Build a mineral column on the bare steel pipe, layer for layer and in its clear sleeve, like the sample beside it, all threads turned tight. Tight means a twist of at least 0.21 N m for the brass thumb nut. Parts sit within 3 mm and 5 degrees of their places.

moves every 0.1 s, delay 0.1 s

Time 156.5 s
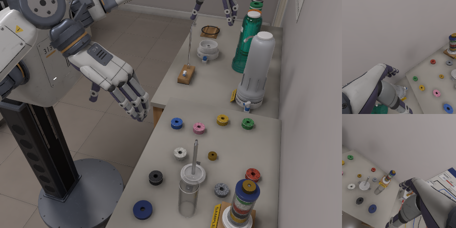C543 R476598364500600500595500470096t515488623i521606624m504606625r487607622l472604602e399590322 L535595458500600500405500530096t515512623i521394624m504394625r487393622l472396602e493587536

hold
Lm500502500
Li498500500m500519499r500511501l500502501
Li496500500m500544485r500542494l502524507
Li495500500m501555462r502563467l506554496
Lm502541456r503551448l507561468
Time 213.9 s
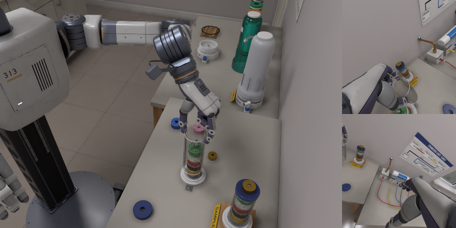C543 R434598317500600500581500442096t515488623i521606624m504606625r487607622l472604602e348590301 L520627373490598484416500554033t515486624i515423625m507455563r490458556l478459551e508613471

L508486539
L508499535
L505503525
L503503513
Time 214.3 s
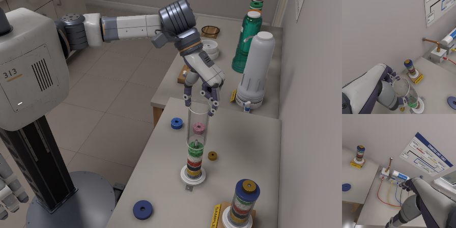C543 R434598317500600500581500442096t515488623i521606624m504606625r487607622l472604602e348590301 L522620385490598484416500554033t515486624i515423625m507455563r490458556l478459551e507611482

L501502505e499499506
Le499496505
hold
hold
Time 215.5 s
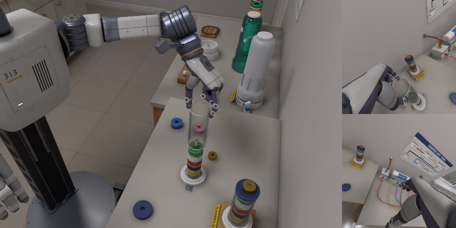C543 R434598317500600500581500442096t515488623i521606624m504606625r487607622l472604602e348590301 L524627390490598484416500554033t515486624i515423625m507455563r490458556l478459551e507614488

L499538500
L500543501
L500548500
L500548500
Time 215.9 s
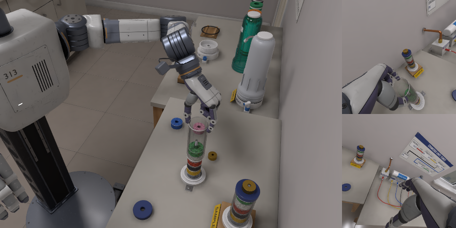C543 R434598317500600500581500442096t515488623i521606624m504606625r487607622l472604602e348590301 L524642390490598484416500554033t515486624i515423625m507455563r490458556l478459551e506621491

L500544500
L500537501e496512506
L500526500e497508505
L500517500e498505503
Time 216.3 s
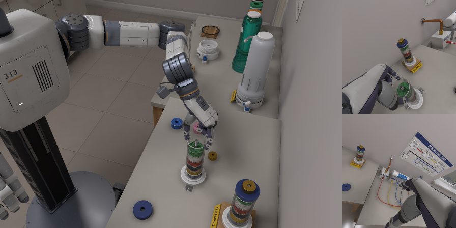C543 R434598317500600500581500442096t515488623i521606624m504606625r487607622l472604602e348590301 L524660390490598484416500554033t515486624i515423626m507455563r490458556l478459551e504628494

L500508500e499504502
hold
L500499500
hold
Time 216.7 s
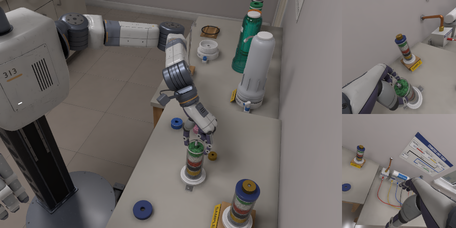C543 R434598317500600500581500442096t515488623i521606624m504606625r487607622l472604602e348590301 L524664390490598484416500554033t515486624i515423626m507455563r490458556l478459551e504630494

hold
Lt501493499i501508499
L500499500t501500500i500501500
L500498500t500502500i500498500
L500497500t500504500i500496500
L500494500t499509500i500489500m500501503r500501502l500501501
L500489499501501500500t499511500i500487500m500501507r501503503l501503503
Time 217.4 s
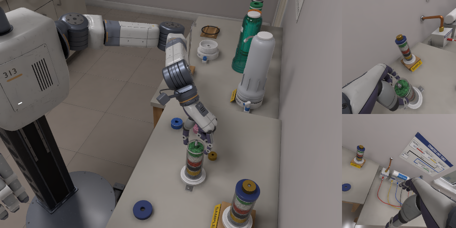C543 R434598317500600500581500442096t515488623i521606624m504606625r487607622l472604602e348590301 L524663390490598484416500554038t516490624i515419626m507455563r490458556l478459551e504629494

L499476499501502499500t500507500m500502507r500501506l501502505
L496468497502503499500i500496500m500500506r500501504
L485478488502504498500m500500504r500500503
L472498478503506497500m499500503r500500502l500499503e505498476
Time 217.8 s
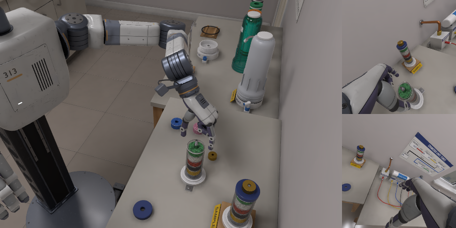C543 R434598317500600500581500442096t515488623i521606624m504606625r487607622l472604602e348590301 L523656390490598485417500556051t515499625i515408626m507457571r490460561l479461555e505626493

L465519471504506497500r500500502l500500504e505504471
L464527470504506497500m500500501r500500502l500500503
L464532471503505498500m500500501r500500502
L463532471503505498500r500500502
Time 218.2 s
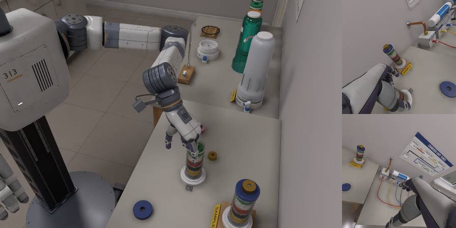C543 R434598317500600500581500442096t515488623i521606624m504606625r487607622l472604602e348590301 L510661379494599491422501563052t515499624i515408626m506457574r490460564l478461559e507627482

L463533472503505498500
L465532472503505497500
L465533472503506497500
L465532472503506497500e491516463
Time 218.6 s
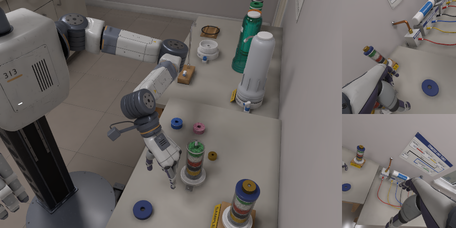C543 R434598317500600500581500442096t515488623i521606624m504606625r487607622l472604602e348590301 L495674368497600496427500568052t515499624i515408626m506457574r490460566l478461559e506634468

L468533475503505498500e491514468
L474532480502504498500
L485526488501503499500
L493517494501502499500
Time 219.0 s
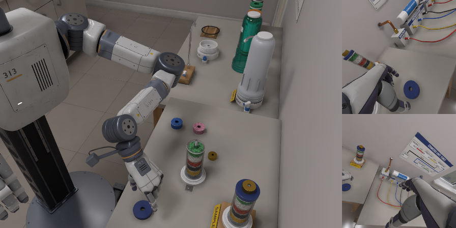C543 R434598317500600500581500442096t515488623i521606624m504606625r487607622l472604602e348590301 L484686359499600500431500573052t515499624i515408626m506457574r490460566l478461559e502640455

L499508498
L499504500500501500500
hold
hold
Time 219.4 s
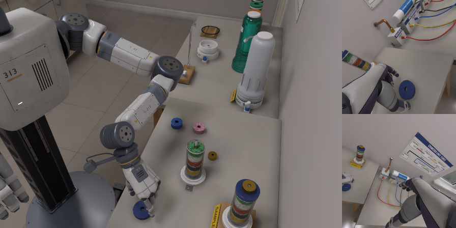C543 R434598317500600500581500442096t515488623i521606624m504606625r487607622l472604602e348590301 L483690358500600500433500574052t515499624i515408626m506457574r490460566l478461559e501642453

L500500500
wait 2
L500503499t500495500i500503500
L499505499
L499507499i500503500
L500508500t500496500i500503500
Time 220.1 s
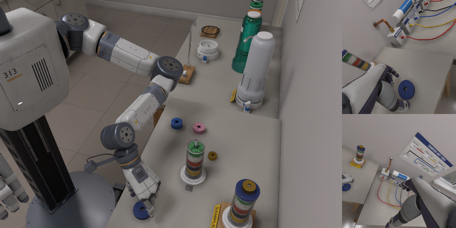C543 R434598317500600500581500442096t515488623i521606624m504606625r487607622l472604602e348590301 L483691358500600500433500574047t516495624i515410626m506457574r490460566l478461559e500643453

L500512500t500496500i500503500
L500515500t500496500i500503500
L500514500t500496500i500503500
L500510500t500496500i500504500
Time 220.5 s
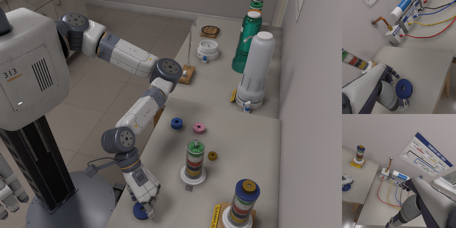C543 R434598317500600500581500442096t515488623i521606624m504606625r487607622l472604602e348590301 L483695358500600500433500574041t516491624i515413626m506457574r490460566l478461559e500645454

hold
Lt500497500i500504500
Lt500497500i500504500
Lt500499500i500502500
Lt500493499i500507499m500500498r500500498l501500499
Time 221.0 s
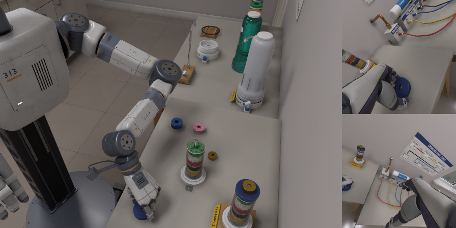C543 R434598317500600500581500442096t515488623i521606624m504606625r487607622l472604602e348590301 L483698358500600500433500574036t515488625i515417626m506457574r490460566l478461559e499647454

Lt500487499i501512499m500500497r500500497l501500497
Lt501486499i501513499m500500497
Lt500484498i501515498m500500497r500500497l501500497
Lm500500497r500500497
L500497500i501516498m500500497l500500498
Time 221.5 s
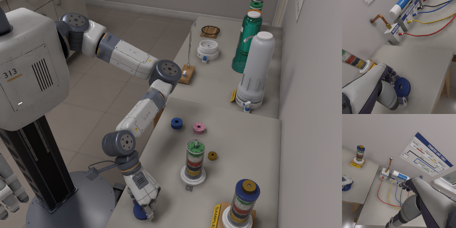C543 R434598317500600500581500442096t515488623i521606624m504606625r487607622l472604602e348590301 L483698358500600500433500574034t515486624i515418625m506457571r490460562l479461556e499647454

L500492500t501485498m500500497r500500497l500500498
L502482502e505488501
L506470505m500500497r500499497l500499498
L513460510
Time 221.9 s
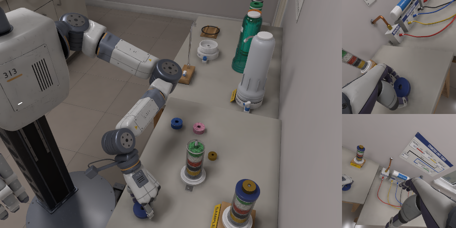C543 R434598317500600500581500442096t515488623i521606624m504606625r487607622l472604602e348590301 L483696358500600500433500574033t515486624i515419625m506457567r490460560l479461554e500645454

L519458516m500500497l500499498
L525458520
L528458522m500499498r499499499l500499499e511474527
L528458522
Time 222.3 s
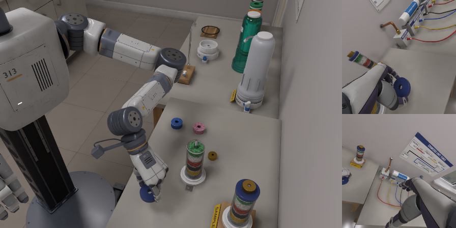C543 R434598317500600500581500442096t515488623i521606624m504606625r487607622l472604602e348590301 L490679364500600500433500574033t515486624i515419625m506457564r490459557l478459552e504637460

L527458523
L528458523t500485498r500498499
L528459523
L530462524
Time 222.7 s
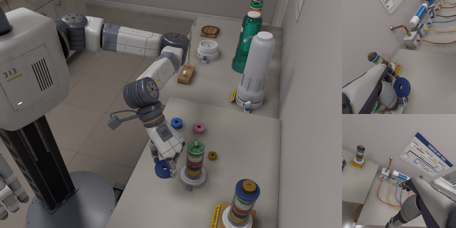C543 R434598317500600500581500442096t515488623i521606624m504606625r487607622l472604602e348590301 L499664372500600500433500574034t515486624i515419625m506456563r490459556l478459551e507627471

L533468527
L535479529e499486532
L535492529
L530501524
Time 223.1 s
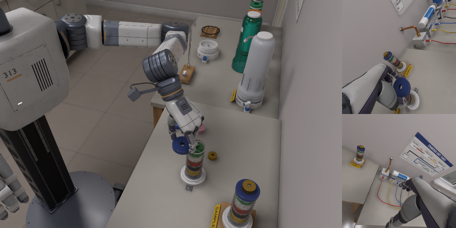C543 R434598317500600500581500442096t515488623i521606624m504606625r487607622l472604602e348590301 L512650381500600500433500574034t515486624i515419625m506456563r490457556l478459551e507621482

L521504516
L510504508
L504502503
L502500501
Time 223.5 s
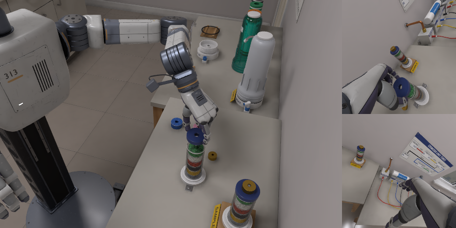C543 R434598317500600500581500442096t515488623i521606624m504606625r487607622l472604602e348590301 L522650390500600500433500574034t515486624i515419625m506456563r490457556l478459551e506621490

hold
hold
hold
L499504500
L499509499
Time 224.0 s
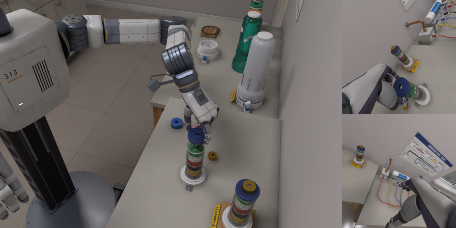C543 R434598317500600500581500442096t515488623i521606624m504606625r487607622l472604602e348590301 L523650390500600500433500574034t515486624i515419625m506456563r490457556l478459551e506621490

L500517500
L500521500
L500519500
L500513500
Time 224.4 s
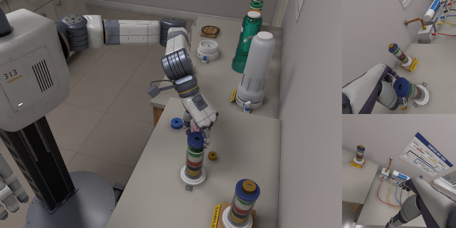C543 R434598317500600500581500442096t515488623i521606624m504606625r487607622l472604602e348590301 L523656390500600500433500574034t515486624i515419625m506456563r490457556l478459551e506623491

L500507500
hold
hold
hold
